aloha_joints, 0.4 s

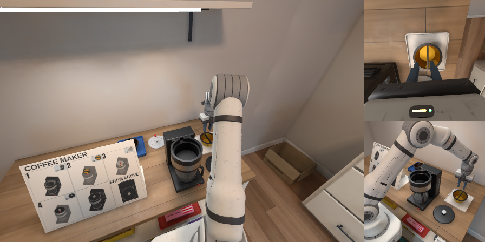R joints 24 38 89 0 53 -30, 605 -238 132, 0 1 -100, 10 -100 -1, 28. Torso joints 487. Base. Camera 6 123 731, 75 -24 -62, -30 -95 0
[0.413, 0.669, 1.547, 0.006, 0.930, -0.516, 0.25, 0.487, 0.000, 0.000, 0.000]

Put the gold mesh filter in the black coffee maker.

[0.433, 0.716, 1.560, 0.007, 0.862, -0.474, 0.25, 0.487, 0.000, 0.000, 0.000]
